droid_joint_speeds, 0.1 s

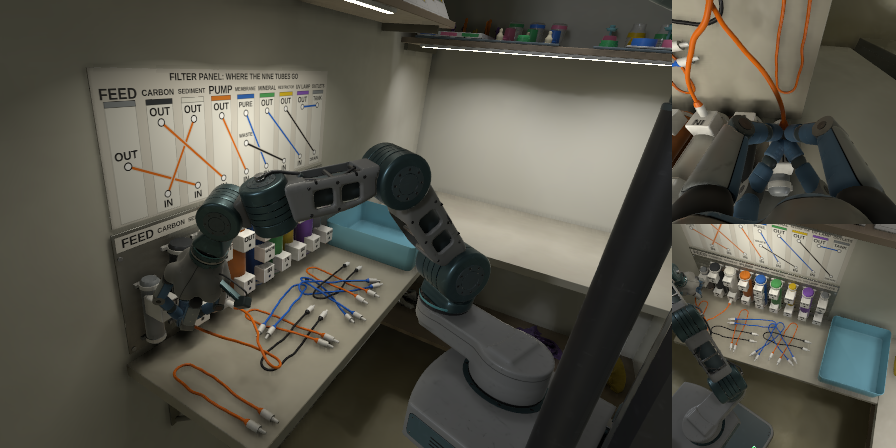R joints 6 -76 33 77 30 50 -21, 518 424 995, 40 14 -91, 36 88 30, 6, tips 0 -16 155, 14 0 155, 0 9 152, -9 0 152. Torso joints 579. Base. Camera -102 664 1472, 64 -65 -40, -68 -72 8

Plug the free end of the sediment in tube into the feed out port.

[-0.14, 0.19, 0.05, -0.17, 0.02, 0.21, -0.12, 1.00, 0.000, 0.000, 0.000, 0.000, 0.000, 0.000, 0.000, 0.000, 0.000, 0.000, 0.000, 0.000, 0.000, 0.000, 0.000, 0.00]
